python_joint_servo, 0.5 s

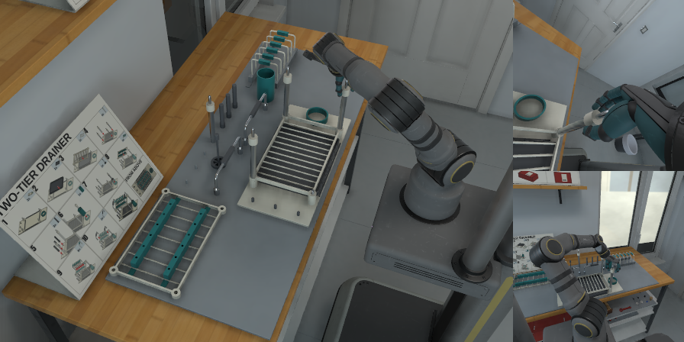R joints 130 -40 91 112 4 61 81, 351 -224 201, 1 0 -100, -49 -87 0, 31, tips 13 17 105, 20 61 105, 5 60 106. Torso joints 576. Base. Camera 156 947 1141, 25 -63 -74, -93 -37 0
arm.servo_j([2.265, -0.693, 1.582, 1.961, 0.065, 1.067, 1.411])
arm.gripper.move(0.031)
arm.move_thumb(0.013, 0.017, 0.105)
arm.move_index(0.020, 0.061, 0.105)
arm.move_middle(0.005, 0.060, 0.106)
torso.move(0.576)
base.move(0.000, 0.000, 0.000)

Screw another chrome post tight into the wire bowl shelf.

arm.servo_j([1.399, -0.294, 0.738, 2.325, -0.019, 0.418, 0.358])
arm.move_middle(0.005, 0.061, 0.106)
